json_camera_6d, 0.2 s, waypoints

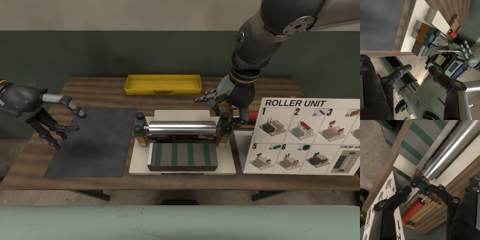R 139 -9 453, 0 57 82, -66 -62 43, 35, tips 0 -27 145, 23 101 130, 0 26 147, -23 101 130. L -296 3 420, 75 43 51, 64 -68 -37, 35, tips 0 28 145, 23 -101 131, 0 -25 147, -23 -101 131. Base. Head 0 55. Camera 558, 0 -57 -82
{"right": {"position": [0.139, -0.009, 0.453], "rotation": [-0.751, 0.539, -0.381, -0.660, -0.616, 0.429], "gripper": 0.035, "thumb": [0.000, -0.027, 0.145], "index": [0.023, 0.101, 0.130], "middle": [0.000, 0.026, 0.147], "ring": [-0.023, 0.101, 0.130]}, "left": {"position": [-0.296, 0.003, 0.420], "rotation": [-0.189, -0.600, 0.777, 0.636, -0.678, -0.368], "gripper": 0.035, "thumb": [0.000, 0.028, 0.145], "index": [0.023, -0.101, 0.131], "middle": [0.000, -0.025, 0.147], "ring": [-0.023, -0.101, 0.131]}, "base": [0.000, 0.000, 0.000], "head": [0.000, 0.959]}

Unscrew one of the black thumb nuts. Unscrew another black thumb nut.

{"right": {"position": [0.139, -0.009, 0.453], "rotation": [-0.751, 0.539, -0.382, -0.661, -0.616, 0.429], "gripper": 0.036, "thumb": [0.000, -0.028, 0.145], "index": [0.023, 0.102, 0.130], "middle": [0.000, 0.025, 0.146], "ring": [-0.023, 0.102, 0.130]}, "left": {"position": [-0.265, -0.006, 0.422], "rotation": [-0.129, -0.561, 0.818, 0.630, -0.683, -0.369], "gripper": 0.036, "thumb": [0.000, 0.028, 0.145], "index": [0.023, -0.103, 0.128], "middle": [0.000, -0.026, 0.147], "ring": [-0.023, -0.103, 0.128]}, "base": [0.000, 0.000, 0.000], "head": [0.000, 0.959]}
